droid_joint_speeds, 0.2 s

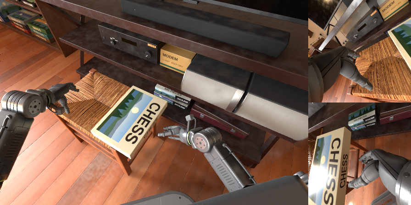R joints -17 19 -8 117 34 -53 92, 414 -129 308, 31 88 -35, 55 -47 -69, 68, tips 12 -1 104, 18 80 105, 3 80 105, -10 80 102, -23 80 90. L joints 25 35 -23 102 39 -59 5, 584 207 415, 21 -9 -97, -90 36 -23, 81, tips 13 11 103, 18 -85 105, 3 -90 105, -11 -90 102, -24 -88 86. Torso joints 393. Camera 124 -17 916, 59 -14 -80, -24 -97 0

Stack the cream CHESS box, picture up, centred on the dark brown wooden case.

[-0.02, -0.23, 0.11, -0.06, 0.10, -0.06, 0.39, 0.15, 0.000, 0.000, 0.000, 0.000, 0.000, 0.000, 0.000, 0.000, 0.000, 0.000, 0.000, 0.000, 0.000, 0.000, 0.000, 0.00, 0.00, 0.00, 0.00, 0.00, 0.00, 0.00, 0.00, 0.000, 0.000, 0.000, 0.000, 0.000, 0.000, 0.000, 0.000, 0.000, 0.000, 0.000, 0.000, 0.000, 0.000, 0.000, 0.000]
